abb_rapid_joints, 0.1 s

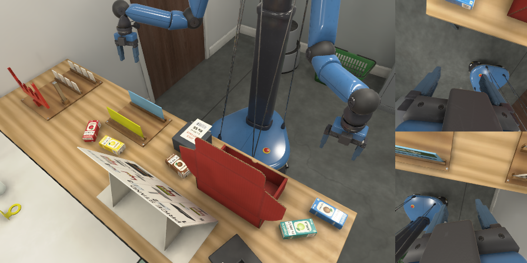R joints 46 12 101 11 -107 -59, 414 -505 162, 20 6 -98, 28 -96 0, 67. L joints 36 16 89 0 -105 -36, 446 479 125, 0 0 -100, 0 -100 0, 94. Torso joints 775. Base. Camera 1155 423 905, -52 -40 -76, -54 84 -7
T_ROB_R: MoveAbsJ [46.2,11.9,101.0,11.1,-106.9,-58.7], vmax, fine, tool0;
T_ROB_R: g_MoveTo 66.8;
T_ROB_L: MoveAbsJ [35.8,16.0,89.3,0.0,-105.3,-35.8], vmax, fine, tool0;
T_ROB_L: g_MoveTo 94.0;
Set_torso [774.6];
Set_base [0.0,0.0,0.0];

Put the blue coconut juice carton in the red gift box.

T_ROB_R: MoveAbsJ [46.1,12.0,100.7,11.0,-106.8,-58.6], vmax, fine, tool0;
T_ROB_L: MoveAbsJ [35.7,16.1,89.0,0.0,-105.2,-35.7], vmax, fine, tool0;
Set_base [2.3,0.0,0.3];
